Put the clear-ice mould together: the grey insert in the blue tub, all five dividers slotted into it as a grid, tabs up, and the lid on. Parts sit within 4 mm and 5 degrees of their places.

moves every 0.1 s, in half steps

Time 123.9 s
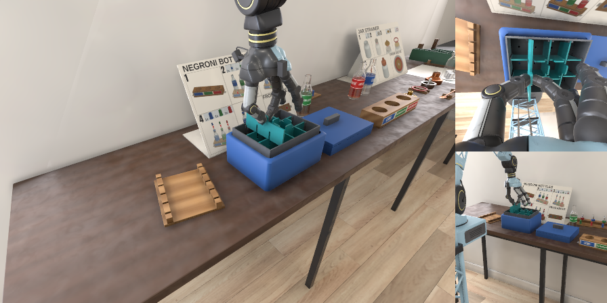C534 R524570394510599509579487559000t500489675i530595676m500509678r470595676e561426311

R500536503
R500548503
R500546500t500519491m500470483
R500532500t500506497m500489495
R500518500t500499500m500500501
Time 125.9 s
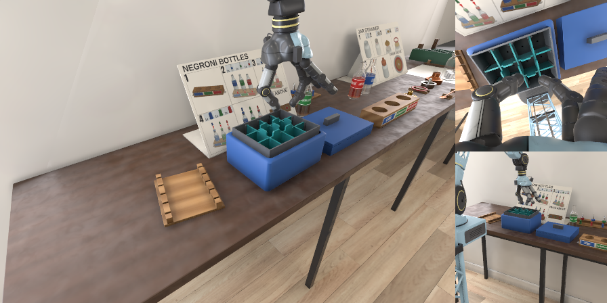C534 R540566406511599503597489524029t500473676i530622659m500525678r470624657e564426316

R589514567498560501500
R589520564500560503500r500501499
R588526565500560503500i500504496
R589530564500560503500
R588532565500560503500r500502498
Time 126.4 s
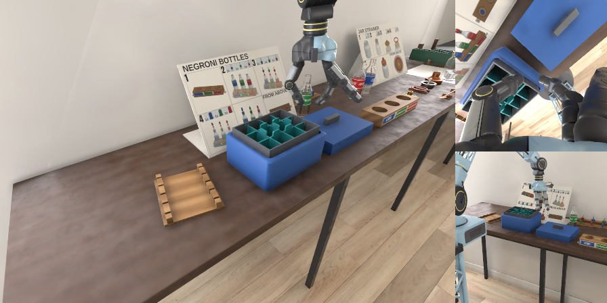C534 R563572422508600497595491470029t500473676i530622659m500525678r470623658e565433330

R588536565501560502500
R589540564501560502500
R588542562503560503500
R580542559503554503500
R569542549503546500500
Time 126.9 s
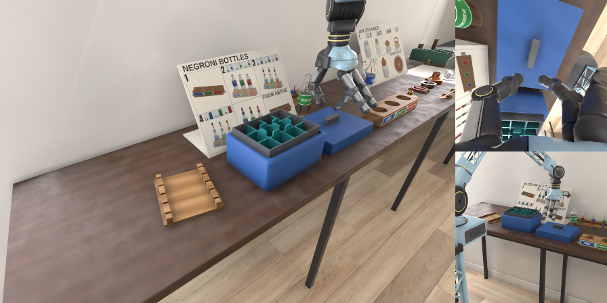C534 R585582438504600494568493427029t500473676i530622659m500525678r470623659e567444347

R549536534503532500500
R529528520503520500500
R513516510
hold
R500500500500500500500
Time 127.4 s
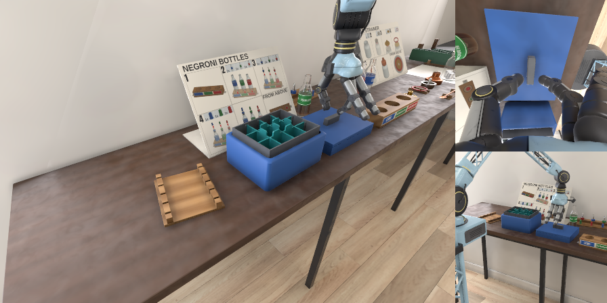C534 R590587442503600495558494419029t500473676i530622659m500525678r470623659e569450353

hold
hold
R500502500
R502512499502502499500
R502524496
R502536496
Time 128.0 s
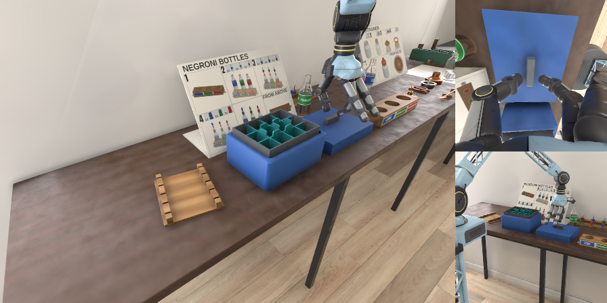C534 R590589442504600495557494418029t500473676i530622659m500525678r470623659e568451354

R502538499t500501500i500503498m500499500r500502498
R500532500t500505500m500496500
R499522498
R499510498t500505500m500496500
Rt500505500m500496500
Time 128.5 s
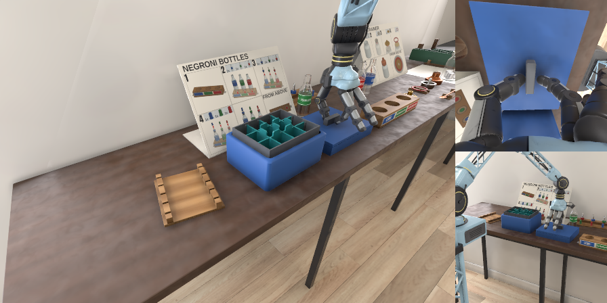C534 R590596441504600495557494418021t500477676i530624657m500521678r470622660e567454356

Rt500499500m500496500
Rt500499500m500496500
Rm500496500
Rm500496500
Rt500510497i500497503m500487495r500501499
R500490500t500520492i500493506m500473486r500498502
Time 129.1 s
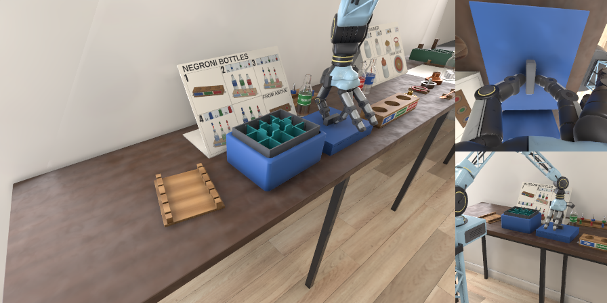C534 R590596441504600495557494418014t500478676i530624657m500515678r470622660e567454356

R500472500t500527487i500493506m500463478r500494505
R500438500i500492506m500464479r500492506
R497402497t500526488i500492506m500463479r500492506
R487378487501500502500i500492506r500494504
R471374475i500492505r500498501
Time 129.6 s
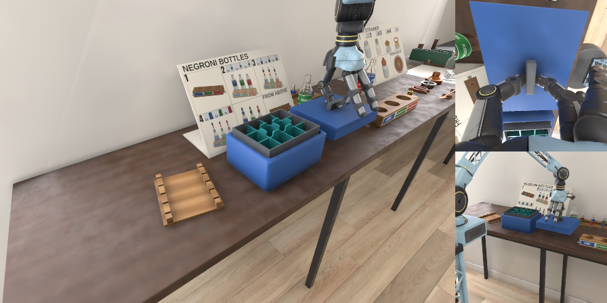C534 R589579441503600496557495418011t500480675i530612667m500515677r470608670e569445348

R451388460500500503500i500492505
R433406447500498503500i500492505r500502498
R415426435499498506500i500492505
R406444427499498506500
R399464422499498506500
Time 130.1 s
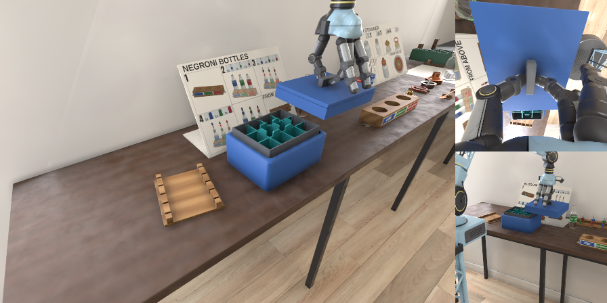C534 R572556427500600497558498419011t500481675i530600674m500515677r470602674e568430328

R398480421499498506500
R397492419499498506500
R398502421501498507500
R406512427499498506500
R421520439501498504500
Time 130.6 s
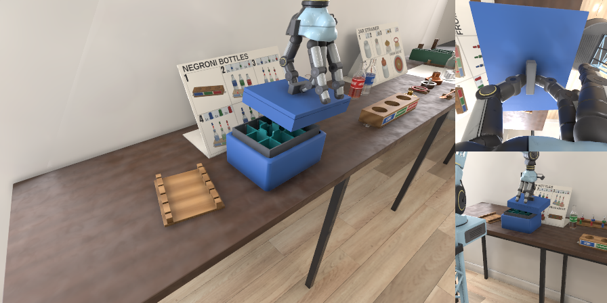C534 R546555407495600498559502420011t500481675i530599675m500515677r470602674e565423312

R443524456500498503500
R466522474
R485514489500500503500
R495506497
hold
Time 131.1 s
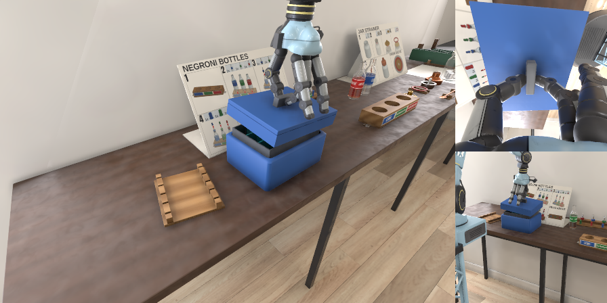C534 R537560401493600498560503420011t500481675i530599675m500515677r470602674e562424309

hold
hold
hold
R502508499499498498500
R502520499497498497500
R499524498
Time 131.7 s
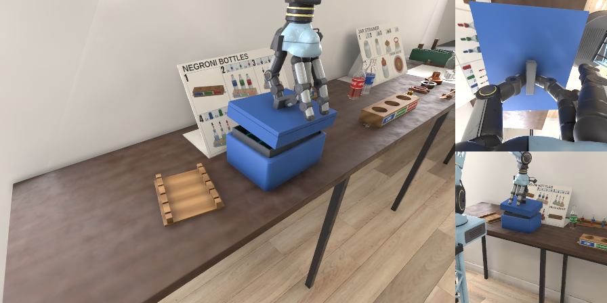C534 R537562400494600497561501421011t500481675i530599675m500515677r470602674e561425310

R496518501
R491510502
R484506503500500497500
R481512503498500491500
R486518501497500487500
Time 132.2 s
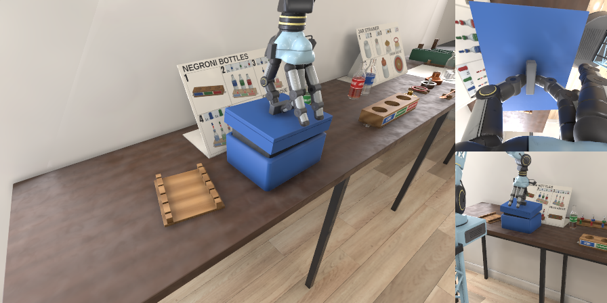C534 R534566401497600496561499421011t500481675i530599675m500515677r470602674e557428311

R491522502497500487500
R497520503497500490500
R501516502
R503512500500500497500
hold
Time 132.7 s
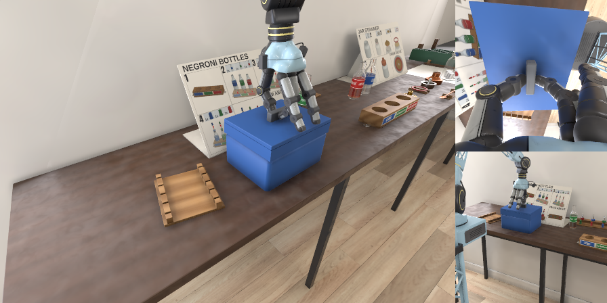C534 R533571401504600494560493421011t500481675i530599675m500515677r470602674e551434313

hold
hold
R500502500t500519492m500471486r500505497
Rt500507498m500489496r500502499
Rt500499500m500500501r500501500
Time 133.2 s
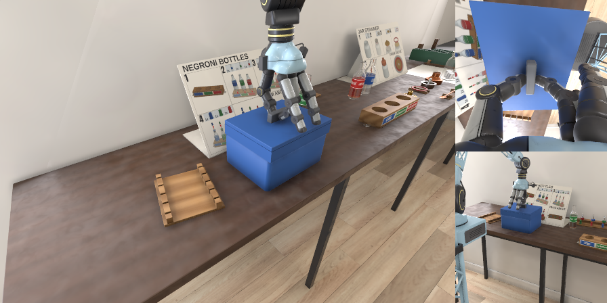C534 R534571401505600495560493421012t500480675i530599675m500516677r470603673e550434313

R500500500m500501500r500499500
R500498500t500499500
R500494500m500500499r500497502
R502476499t500497500i500505497m500503500r500501500
R502458499t500492500i500512493m500509500r500510494
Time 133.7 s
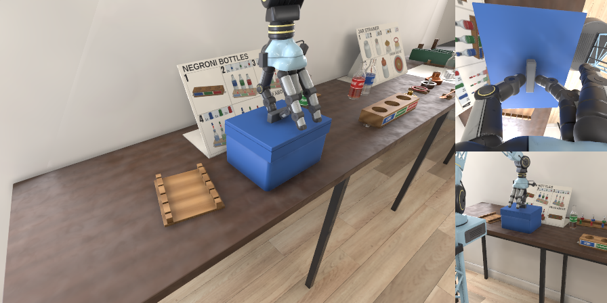C534 R534568401505600495560493421019t500477675i530602674m500519678r470602674e551433312

R508434491t500491500i500517489m500509500r500511493
R513424481t500495500i500517488m500506500r500515489
R524428467t500499500r500509493
R530444457i500508493r500507494
R526464463i500505496r500508493
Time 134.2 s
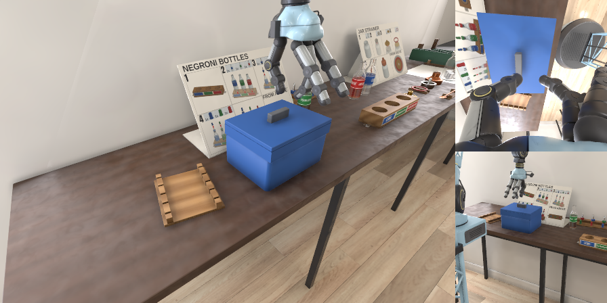C534 R539552394504600495560494421032t500471675i530622660m500526678r470618663e560423303

R516480476r500507494
R508492491i500502498
hold
Rr500501499
Rr500501499
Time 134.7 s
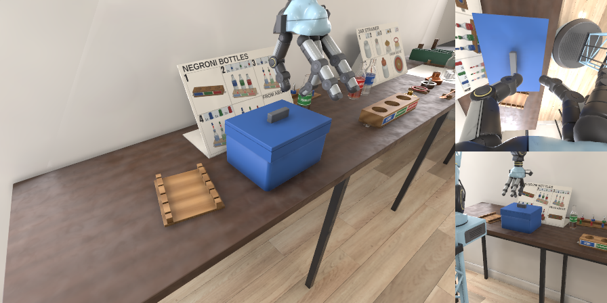C534 R540550392505600495560493421032t500471675i530624657m500527678r470624657e563420300

hold
hold
hold
hold
hold
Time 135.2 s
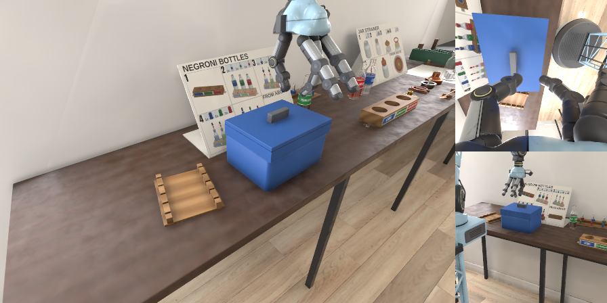C534 R540550392505600495560493421032t500471675i530624657m500526678r470625657e563420300

done
